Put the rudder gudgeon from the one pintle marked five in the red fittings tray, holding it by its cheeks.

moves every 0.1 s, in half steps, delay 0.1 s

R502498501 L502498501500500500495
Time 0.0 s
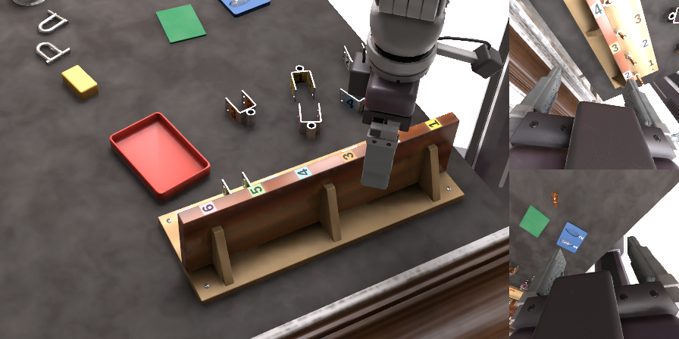C549 R485673553501600500526500597094e528563567 L535677406500600499526501597094e544559439

L492498504500486500500
L479500506500466500491
L465500508500448500500
L456502510500434500491
L451502512500426500500
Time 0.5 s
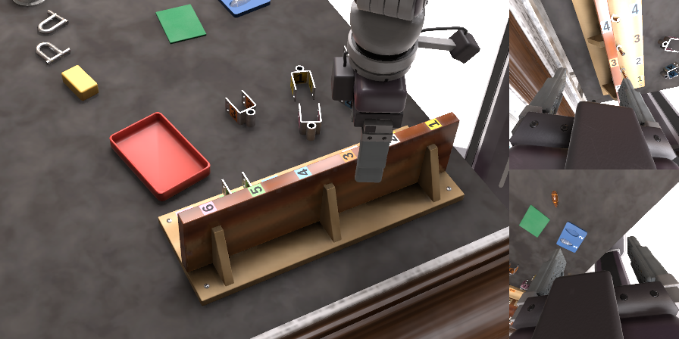C549 R485673553501600500526500597094e528562567 L528678408500600500489500599071e539560439

L450502514500424500492
L449504512500424500500
L450504511499424502491
L450506511499422502500
L450506511499422502500
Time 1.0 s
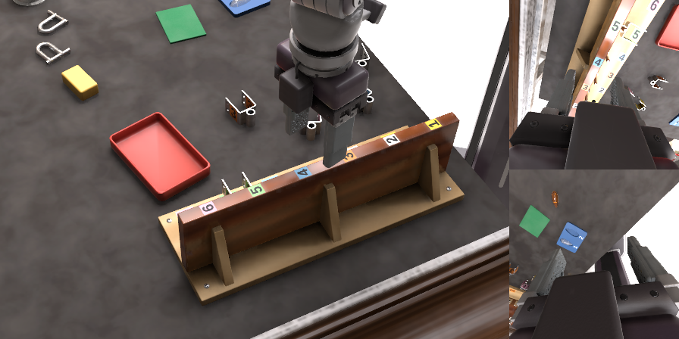C549 R485673553501600500526500597094e528562567 L515679410501600499431501573054e532561441

L451508512500424500500
L451510512500424500500
L451514512499424502500
L453516510499424502500
L458520510499428502500
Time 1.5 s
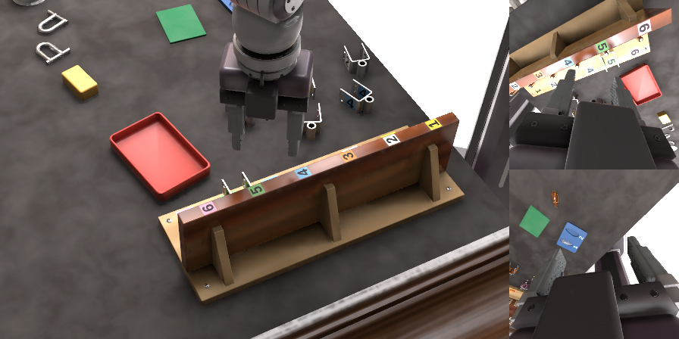C549 R485673553501600500526500597094e528562567 L501683413501600500400501509054e523566443

L468524510500434503500
L479524506500446503500
L489520504499460502500
L497512503499474502500
L502504501
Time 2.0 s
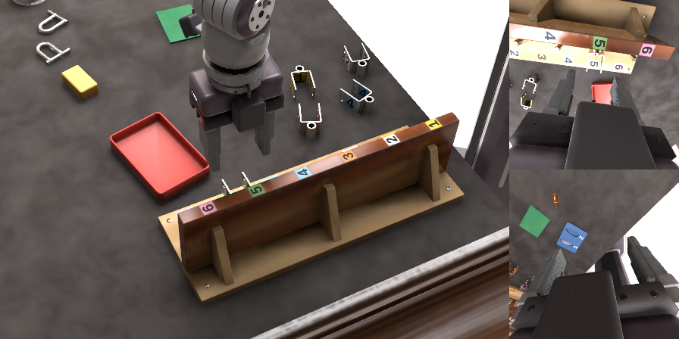C549 R485673553501600500526500597094e528562567 L493689414501600500409501459054e517572442

hold
hold
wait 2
L503496503
L503494503
hold
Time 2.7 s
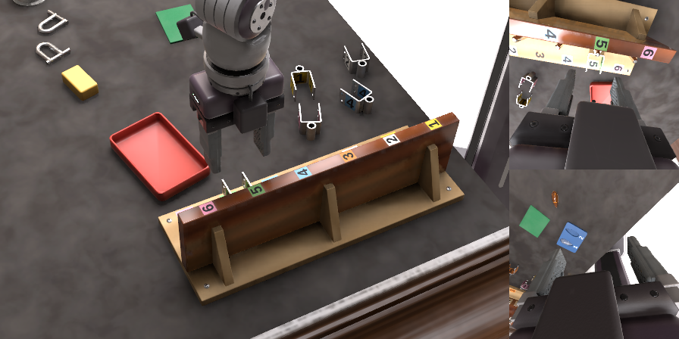C549 R485673553501600500526500597094e528562567 L494690414500600500410500457054e517573442

hold
L504504501
L505532497
L505562494501498498500
L504570495
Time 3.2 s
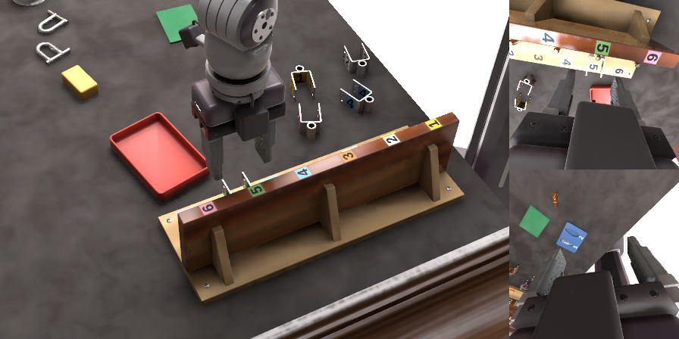C549 R485673553501600500526500597094e528562567 L494694414500600500410500457054e516575441

L503562500
L503542503
L503524503
L502508501
L503502503499500502500
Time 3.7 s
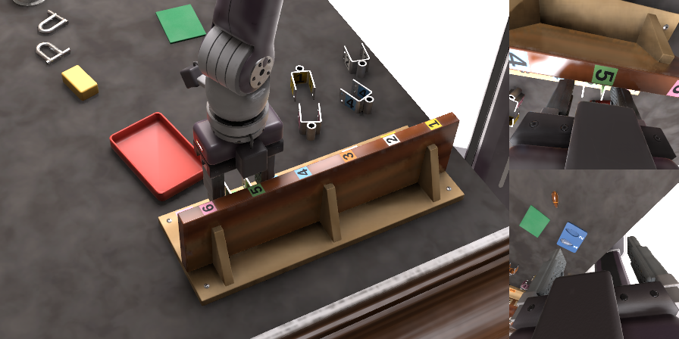C549 R485673553501600500526500597094e528562567 L494707413501600501410501456054e513587437

L502498501
L502498501500500500460
L502496501500500500460
L503496503500500500464
hold
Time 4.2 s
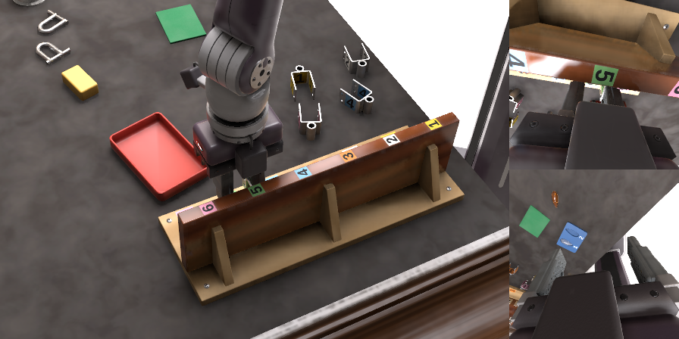C549 R485673553501600500526500597094e528562567 L494707413501600500410501456029e513588437

L503498503
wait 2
L504484501
L504468501
L503456503
L504448501
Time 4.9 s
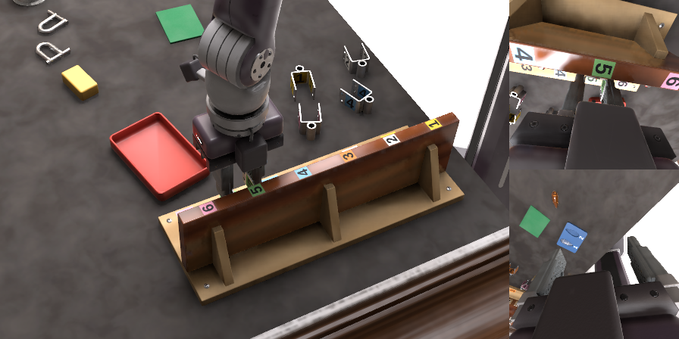C549 R485673553501600500526499597094e528562567 L494703413500600500410500456029e514585438

L504444501
L500444503
L485458516500496500500
L465478533500492500500
L447500549500490500500
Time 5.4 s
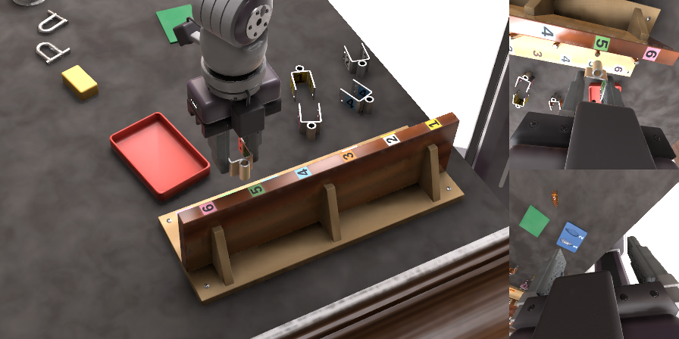C549 R485673553501600500526499597094e528562567 L492691416500600500411501454029e516575442

L438518557500488500500
L437530562499488502500
L438536560500488503500
L440544557500488503500
L447552552500488503500
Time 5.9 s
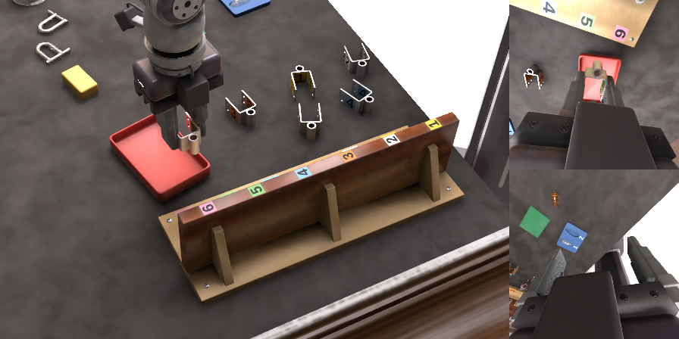C549 R485673553501600500526500597094e528562567 L474698431501600500417501445029e504580451

L464556538500490503500
L481550520500492503500
L494528508
L500508503500498500500
hold
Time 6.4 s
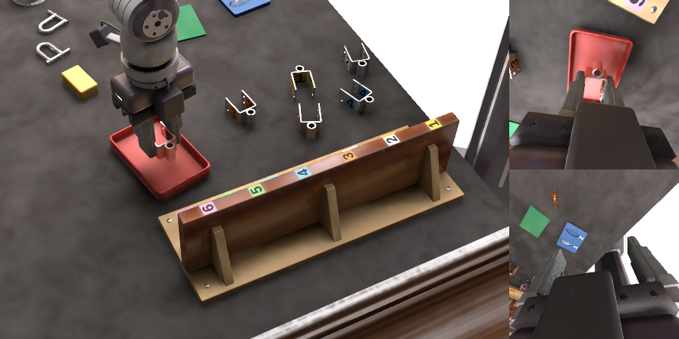C549 R485673553501600500526500597094e528562567 L467710437500600500421500439029e496592455

L503498503
L503502503
L502520501
L502536501499500502500
L502530501
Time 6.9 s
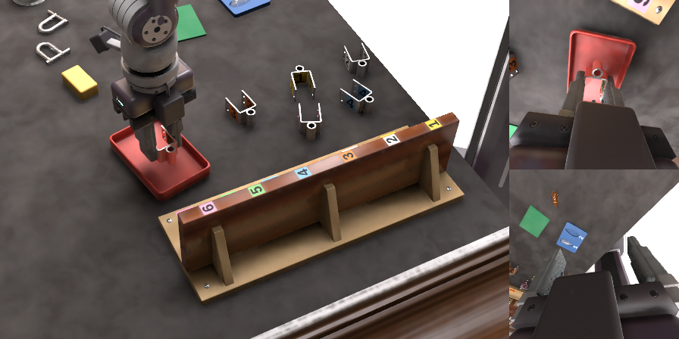C549 R485673553501600500526500597094e528562567 L467713438501600501421501439029e496594455

L502516501
hold
hold
hold
L502500501
L502500501500500500510
